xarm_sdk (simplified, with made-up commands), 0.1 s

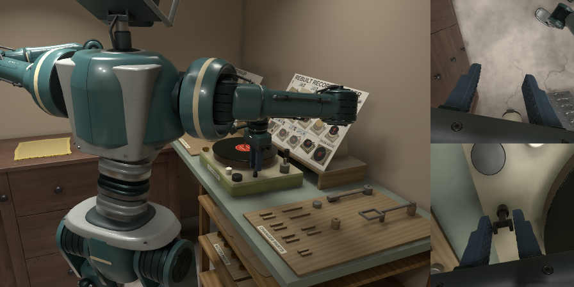R 405 -223 97, 1 0 -100, 71 70 0, 26. L 309 330 252, 0 0 -100, -92 -39 0, 50. Base. Camera -667 -520 583, 87 36 -35, 39 -92 1
right.set_servo_cartesian([404.6, -223.5, 96.9, 179.8, 0.4, 134.6])
right.set_gripper_position(202)
left.set_servo_cartesian([309.5, 329.9, 252.2, -179.8, -0.2, -67.1])
left.set_gripper_position(389)
base.move(0.0, 0.0, 0.0)

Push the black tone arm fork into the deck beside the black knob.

right.set_servo_cartesian([404.7, -223.5, 97.6, 179.9, 0.3, 134.6])
right.set_gripper_position(237)
left.set_servo_cartesian([309.4, 329.9, 251.5, -179.8, -0.2, -67.1])
base.move(-0.1, -0.1, 0.0)
